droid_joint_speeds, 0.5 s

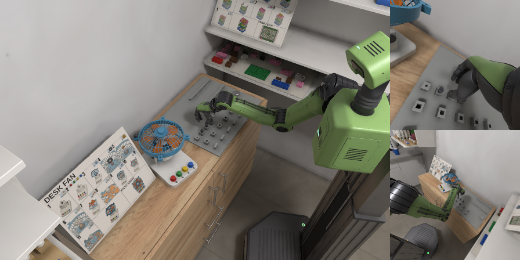R joints 18 20 94 -81 32, 565 -331 889, 0 0 -100, 84 -54 0, 27, tips 15 25 125, 23 68 125, 6 67 126, -10 40 66. Torso joints 756. Base. Camera 444 761 2041, 10 -66 -74, -99 -16 1

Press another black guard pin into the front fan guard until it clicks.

[-0.03, -0.03, 0.04, 0.02, -0.04, 0.72, 0.000, 0.000, 0.000, 0.000, 0.000, 0.000, 0.000, 0.000, 0.000, 0.000, 0.000, 0.000, 0.000, 0.000, 0.000, 0.000]
